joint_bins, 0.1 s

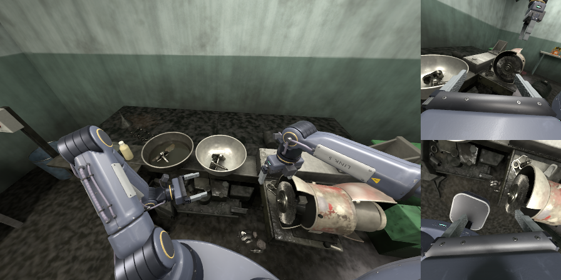R joints 18 30 56 98 139 -82 21, 415 -136 389, 1 0 -100, 47 -88 0, 110. L joints 45 38 -2 135 82 72 2, 357 165 287, 62 -78 -7, -77 -62 14, 110. Torso joints 413. Base. Head 18 42. Camera 37 5 870, 71 24 -66, 31 -95 -1

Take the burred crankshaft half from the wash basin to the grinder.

126 128 128 129 128 128 131 255 130 128 127 127 125 130 128 255 128 136 148 138 128 128
